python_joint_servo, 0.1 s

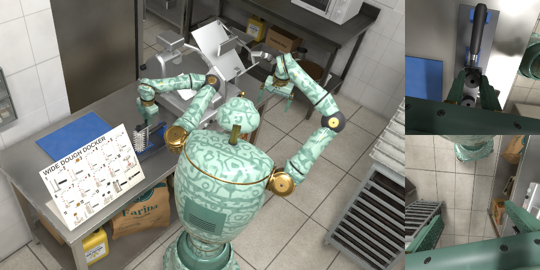R joints 158 23 -92 88 -91 141 -161, 338 -85 459, 0 0 -100, 0 100 0, 110. L joints 122 -9 78 136 -84 -102 61, 216 464 195, 0 0 -100, -38 -92 0, 26. Torso joints 268. Base. Camera -979 -215 1498, 67 22 -71, 40 -91 11
right.servo_j([2.750, 0.393, -1.600, 1.527, -1.587, 2.465, -2.803])
right.gripper.move(0.110)
left.servo_j([2.131, -0.160, 1.365, 2.381, -1.462, -1.777, 1.059])
left.gripper.move(0.026)
torso.move(0.268)
base.move(0.000, 0.000, 0.000)

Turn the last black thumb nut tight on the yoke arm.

left.servo_j([2.115, -0.154, 1.353, 2.384, -1.444, -1.800, 0.585])
left.gripper.move(0.014)
